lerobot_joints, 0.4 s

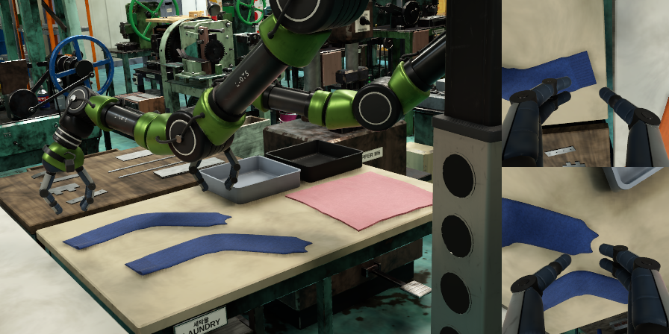R joints -38 43 57 24 -68 141, 595 238 96, 0 0 -100, -26 -97 0, 39, tips 0 -29 146, 12 27 147, -12 27 147. L joints 27 43 58 -35 -80 -119, 644 579 97, 0 0 -100, 4 100 0, 39, tips 0 29 145, 12 -28 147, -12 -28 147. Torso joints 605. Base. Camera -782 717 581, 88 -37 -29, -40 -91 -7
{"right_j1.pos": -38.3, "right_j2.pos": 43.2, "right_j3.pos": 56.8, "right_j4.pos": 24.4, "right_j5.pos": -67.9, "right_j6.pos": 140.5, "right_grip.pos": 31, "right_thumb_x.pos": 0.0, "right_thumb_y.pos": -28.9, "right_thumb_z.pos": 145.5, "right_index_x.pos": 11.5, "right_index_y.pos": 27.4, "right_index_z.pos": 146.8, "right_middle_x.pos": -11.5, "right_middle_y.pos": 27.4, "right_middle_z.pos": 146.8, "left_j1.pos": 27.0, "left_j2.pos": 42.9, "left_j3.pos": 57.5, "left_j4.pos": -34.8, "left_j5.pos": -80.1, "left_j6.pos": -119.3, "left_grip.pos": 31, "left_thumb_x.pos": 0.0, "left_thumb_y.pos": 28.5, "left_thumb_z.pos": 145.2, "left_index_x.pos": 11.5, "left_index_y.pos": -27.9, "left_index_z.pos": 146.6, "left_middle_x.pos": -11.5, "left_middle_y.pos": -27.9, "left_middle_z.pos": 146.6, "t1.pos": 604.6, "forward.pos": 0.0, "left.pos": 0.0, "turn_left.pos": 0.0}

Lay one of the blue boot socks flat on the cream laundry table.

{"right_j1.pos": -38.3, "right_j2.pos": 43.4, "right_j3.pos": 57.0, "right_j4.pos": 24.4, "right_j5.pos": -68.4, "right_j6.pos": 140.7, "right_grip.pos": 31, "right_thumb_x.pos": 0.0, "right_thumb_y.pos": -28.9, "right_thumb_z.pos": 146.1, "right_index_x.pos": 11.5, "right_index_y.pos": 27.8, "right_index_z.pos": 146.8, "right_middle_x.pos": -11.5, "right_middle_y.pos": 27.8, "right_middle_z.pos": 146.8, "left_j1.pos": 27.0, "left_j2.pos": 42.9, "left_j3.pos": 58.2, "left_j4.pos": -34.8, "left_j5.pos": -80.7, "left_j6.pos": -119.7, "left_grip.pos": 32, "left_thumb_x.pos": 0.0, "left_thumb_y.pos": 28.8, "left_thumb_z.pos": 145.2, "left_index_x.pos": 11.5, "left_index_y.pos": -28.4, "left_index_z.pos": 146.9, "left_middle_x.pos": -11.5, "left_middle_y.pos": -28.4, "left_middle_z.pos": 146.9, "t1.pos": 593.2, "forward.pos": -0.1, "left.pos": 0.1, "turn_left.pos": 0.0}
